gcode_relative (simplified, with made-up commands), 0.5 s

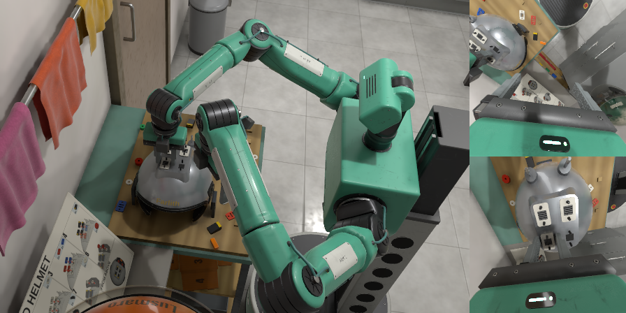R 615 76 261, -1 0 -100, -100 -3 1, 33. L 462 240 415, -1 0 -100, -62 79 0, 110. Base. Camera 388 966 1350, 3 -66 -75, -98 -15 10

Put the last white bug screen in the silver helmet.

T1 G91 G1 X6.0 Y-39.2 Z39.4
T2 G91 G1 X-11.2 Y-57.2 Z-53.3 A1.9 B-2.1 C0.5 S39.0
